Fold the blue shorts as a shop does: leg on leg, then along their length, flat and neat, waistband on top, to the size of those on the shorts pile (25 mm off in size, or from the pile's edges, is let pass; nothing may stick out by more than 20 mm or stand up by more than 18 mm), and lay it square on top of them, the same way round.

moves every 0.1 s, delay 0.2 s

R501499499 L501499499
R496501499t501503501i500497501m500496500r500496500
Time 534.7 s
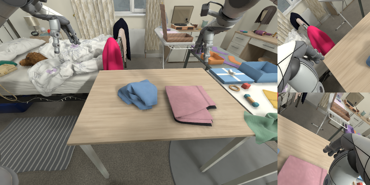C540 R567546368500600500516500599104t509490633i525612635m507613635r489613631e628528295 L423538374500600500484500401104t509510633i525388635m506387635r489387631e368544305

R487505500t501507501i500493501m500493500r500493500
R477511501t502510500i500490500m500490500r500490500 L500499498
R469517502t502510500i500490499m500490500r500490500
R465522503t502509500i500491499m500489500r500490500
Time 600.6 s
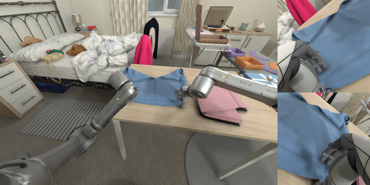C540 R566620371500600503516497599045t513517634i525579635m506579635r489576632e632561293 L486620382501600503484503401046t513484634i525421635m507421635r489424632e431626310

Rt501506500i500495500m500495500r500494500 Li500505500m500504500r500506500
Rt501506500i500495500m500495500r500494500 Lt501494500i500505500m500504500r500506500
Rt501507500i500495500m500495500r500494500 Lt501493500i500505500m500504500r500505500
Rt501507500i500494500m500495500r500494500 Li500505500m500504500r500506500
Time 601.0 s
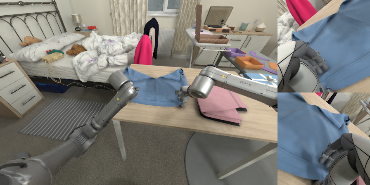C540 R565620371500600503516497599038t513520634i525574636m506574635r489568632e632561293 L486620382501600503484503401041t513483634i525425635m507426635r489431631e431626310

Rt501508500i500494500m500495500r500494500 Lt501493500i500506500m500504500r500506500
Rt501508500i500494500m500495500r500494499 Lt501492500i500506500m500505500r500506500
Rt501508500i500493500m500494500r500494499 Lt501492500i500507499m500505500r500507499
Rt502509499i500493499m500494499r500494500 Lt501492500i500507499m500505500r500507499
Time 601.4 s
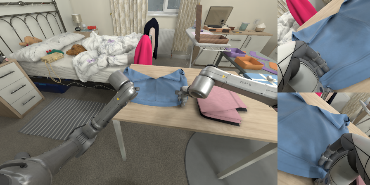C540 R565620371500600504516496599029t514524635i525569636m506569636r489561632e632561293 L486620382501600504484504401035t513481634i525429636m507430635r489438632e431626310

Rt502509499i499492499m500494499r500495500 Lt502491499i500507499m500505500r500506499
Rt501508499i499493499m500494499r500495500 Lt502490499i500505500m500505500r500505500
Rt501506500i500493500m500495500 Lt502490499i500505500m500505500
Rt501506500i500493499m500495500 Lt501491500i500505500m500505500
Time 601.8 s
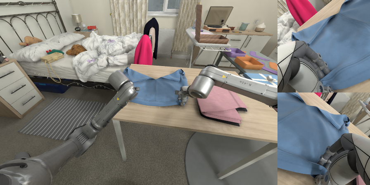C540 R566620371500600504516496599015t515532635i525562636m506563635r489554632e632561293 L486620382501600503484503401026t514478635i525436635m507436635r489445632e432626310

Rt501507500i500493499m500495500 Lt501492500i500506500m500505500
Rt501506499i499498499m500494500 Lt501491500i500506500m500506500
Rt501511497i498494498m500497499 Lt502490500i500507499m500506500
Rt503526491i496485494m499493496 Lt502489499i500507498m500507499
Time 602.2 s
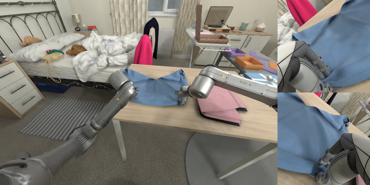C540 R566620371500600504516496599007t516535635i526557636m507559636r489551632e632561293 L486620383501600504484504401015t515472635i525441636m507441636r489448632e431626310

Rt505539483i495479490m499490494 Lt502486497i499506498m499504498
Rt506543480i494477489m499489494 Lt504471491i496513495m499508496
Rt505540481m500492496 Lt505459483i494519491m498512494
Rt505536482 L499504499t506458481i494521489m499513493
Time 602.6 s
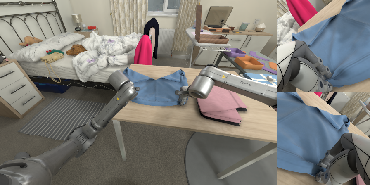C540 R565620371500600504516496599004t516535635i525555636m506556634r489551632e632561293 L486620383501600504484504401007t515469636i526447635m507445637r489449632e431626310

Rt505536482 Lt505460481i494521489
R500503498t504535482 L499504498t505460481
Rt504535482 Lt505460481m496513494
Rt504535482 Lt505460481
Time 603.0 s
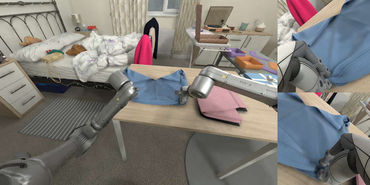C540 R565620371500600504516496599000t517542634i526553635m507555634r489551632e632561293 L486620382501600504484504401001t516464635i525447635m509446636r489449632e431626309

R500503498t504535482 L499504498t505460481
Rt504535482 Lt505460481
R500503498t504535482 L499504497t505460481
Rt504535482 Lt505460481
R500503497t504535482 Lt505460481
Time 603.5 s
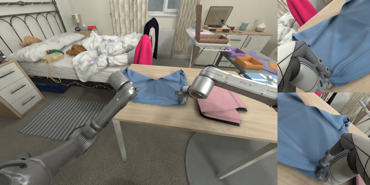C540 R565620370500600504516496599000t517542634i526553635m508555634r489551632e632561293 L486620382501600504484504401001t516464635i525447635m509446636r489449632e431626309

Rt504535482 Lt505460481
Rt504535482 L499504498t505460481
R500503498t504535482 L499504497t505460481
R500503497t504535482 Lt505460481
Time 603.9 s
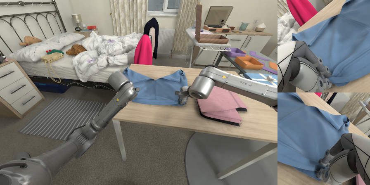C540 R565620370500600504516496599000t517542634i526553635m508555634r489551632e633561292 L486620382501600504484504401001t516464635i525447635m509446636r489449632e431626309

Rt504535482 Lt505460481
Rt504535482 Lt505460481
R499503498t504535482 L499504498t505460481
R499503497t504535482 L499504497t505460481
Rt504535482 Lt505460481
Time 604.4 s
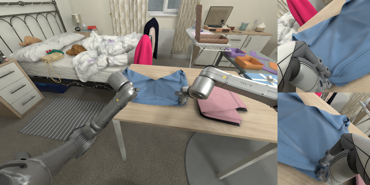C540 R565620370500600504516496599000t517542634i526553635m508555634r489551632e633561292 L486620381501600504484504401001t516464635i525447635m509445636r489449632e431626309

Rt504535482 Lt505460481
Rt504535482 Lt505460481
Rt504535482 Lt505460481
Rt504535482 Lt505460481
R500498499500500500500t504535482 L499500499500500500500t505460481
R500490499502500499500t504535482 L499491500502500500500t505460481
R500478501504500499500t504535483 L499479502504500499500t505460481e498492509
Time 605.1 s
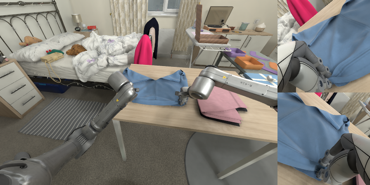C540 R565620369500600504516496599000t517542634i526553635m508555634r489551632e633561292 L486620381501600504484504401001t516464635i525447635m509445636r489449632e431626309

R500466503507500499500t504535483 L499467504507500499500t505460481
R501460505509500498500t504535483 L500460507509500499500t505460481
R501460508509500498500t504535483 L501459511509500498500t505460481
R501461512509500499500t504535483 L500461514509500498500t505460481
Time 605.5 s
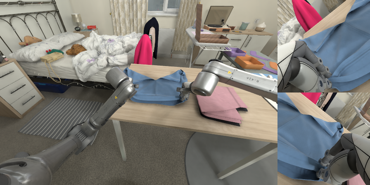C540 R566610370502599512516488598000t517543634i526553635m508556634r489551632e634557291 L486610382502599512484512402001t516464635i525448635m509445637r489449632e431623311

R501462515510500499500t504535482 L500463516510500499500t505460481
R502463517510500498500t504535482m498490495 L500463518510500499500t505460481
R502464519509500498500t504535482 L501464520510500498500t505460481
R502465521509500498500t504535482 L501465521510500498500t505460481
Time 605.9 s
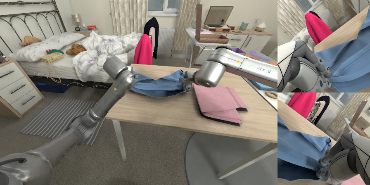C540 R566594377504597525515475596000t517543634i526554636m508556634r489551632e634550291 L486594390504597525485525404001t516463635i525447635m509445637r489449632e432617318

R501466521510500498500t504534482 L501466521510500498500t505460481
R502466521510500498500t504534482 L500467522509500498500t505461481
R502466522509500499500t504534482 L501467522509500498500t505461481
R502466522509500499500t504534482 L501467522510500499500t505461481e499481512
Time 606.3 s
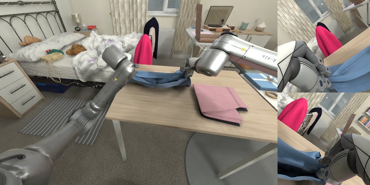C540 R567579386506592538514462591000t517543634i526554636m507555634r489551632e632545292 L487579399506592538486538409001t516463635i525447635m509445637r489449632e433609324

R502466522510500498500t504534482 L500466522510500499500t505461481
R502466521510500498500t504534482 L500466521510500498500t505461481
R502466520510500499500t504534482 L501465520510500498500t505461482
R502465519510500499500t504534482 L500465520510500498500t505461482
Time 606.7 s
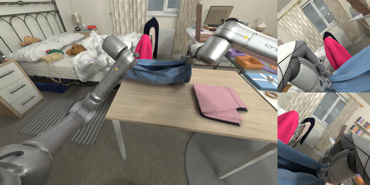C540 R568565397508587549513450586000t517543634i526554636m507555634r489551632e630541295 L488565410507587549486550414001t516463635i526447635m509445637r489449632e433601329

R502464519509500498500t504534482 L500464519509500498500t505461482m496515492
R501463519509500498500t504534482 L500464519509500498500t505461482
R501464518509500499500t504534482 L500464519509500499500t505461482
R502464518509500499500t504534482 L500464519509500499500t505462482
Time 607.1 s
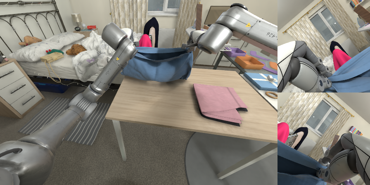C540 R569550406510580560512440579000t517544634i526553636m507555634r489551632e627537297 L489550419510580560488561421001t516462635i526446636m506445637r489449632e435593334

R502464518509500499500t504534482 L500464518510500499500t505462482
R502463518509500498500t504534482e489497509 L500464518510500498500t505462482
R502464518509500498500t504534482 L500464519509500498500t505462482
R502464518509500499500t504534482 L500464519509500498500t505462482e504478507
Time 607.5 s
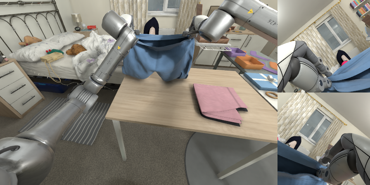C540 R570535415511572569511430571000t517544634i526553635m507555634r489551632e623533299 L489535428511571569489570430000t516462635i526445636m504445637r489449632e437585337

R501464518510500499500t504534482 L500464519509500499500t505462482
R501463518510500498500t504534482 L500464518509500499500t505462482
R502463519509500498500t504534482 L500464518509500498500t505462482
R502464519509500499500t504534482 L500464518510500498500t505462482
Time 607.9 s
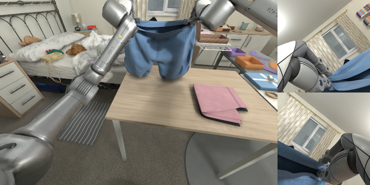C540 R571520423512562577510422561000t517544634i526553635m507555634r489551632e619530303 L490520436512562577490578438000t517462635i526445636m504445637r489449632e439575340

R502464518509500499500t504534482 L500464519510500498500t505462482
R502464518509500498500t504534482 L501464518509500499500t505462482
R502463518509500498500t504534482 L501464518509500499500t505462482
R502467515509500499500t504534482 L500468516508500499500t505462482
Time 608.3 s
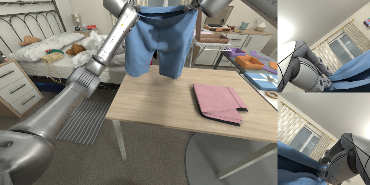C540 R571505432513553584508415552000t517544634i526553635m507555634r489551632e612526306 L490505445514552584492585449000t517461634i526445636m504445637r489449632e443566342

R501475511507500499500t504534482 L499475512507500499500t505463482
R501483507505500499500t504534482 L499483507505500499500t505463482
Rt504534482 Lt505463482
Rt504534482 L499498499t505463482
